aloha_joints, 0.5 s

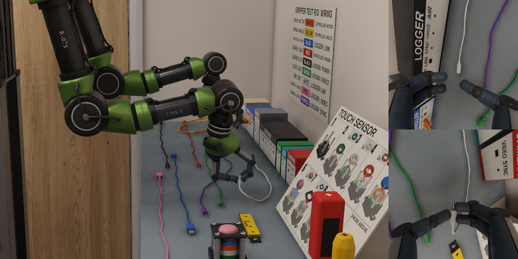R joints -4 6 95 10 -111 14, 554 -173 48, 50 4 -87, 86 -19 48, 5, tips 0 -12 128, 12 10 130, -12 10 130. L joints 2 11 95 3 -111 5, 596 239 82, 56 3 -83, -82 -12 -56, 20, tips 0 19 130, 12 -18 131, -12 -18 131. Torso joints 730. Base. Camera 290 -1570 527, 9 97 -23, 100 -9 1
[0.043, 0.187, 1.661, 0.048, -1.946, 0.086, 0.16, 0.000, 0.019, 0.130, 0.012, -0.018, 0.131, -0.012, -0.018, 0.131, -0.062, 0.112, 1.666, 0.171, -1.935, 0.246, 0.04, 0.000, -0.012, 0.128, 0.012, 0.010, 0.130, -0.012, 0.010, 0.130, 0.730, 0.000, 0.000, 0.000]

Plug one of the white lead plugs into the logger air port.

[0.041, 0.183, 1.666, 0.132, -1.941, 0.198, 0.16, 0.000, 0.019, 0.129, 0.012, -0.018, 0.131, -0.012, -0.018, 0.130, -0.062, 0.112, 1.666, 0.171, -1.935, 0.246, 0.00, 0.000, -0.005, 0.124, 0.012, 0.003, 0.127, -0.012, 0.004, 0.127, 0.730, 0.000, 0.000, 0.000]
